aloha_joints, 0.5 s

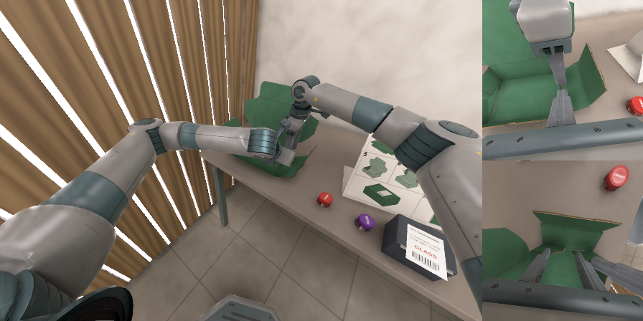R joints 90 15 -84 71 -94 95 -10, 718 -64 91, 3 -1 -100, -91 41 -3, 60. L joints 81 23 -85 119 41 -81 72, 647 -32 98, 65 -29 -70, -40 -92 0, 0. Torso joints 597. Base. Head 13 42. Camera 135 19 529, 72 17 -67, 23 -97 0
[1.414, 0.406, -1.476, 2.072, 0.709, -1.408, 1.264, 0.00, 1.574, 0.265, -1.463, 1.242, -1.638, 1.662, -0.178, 0.47, 0.597, 0.000, 0.000, 0.000, 0.228, 0.734]

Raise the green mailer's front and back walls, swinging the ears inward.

[1.405, 0.402, -1.482, 2.053, 0.702, -1.394, 1.257, 0.00, 1.564, 0.255, -1.465, 1.195, -1.623, 1.666, -0.223, 0.43, 0.596, 0.000, 0.000, 0.001, 0.229, 0.733]
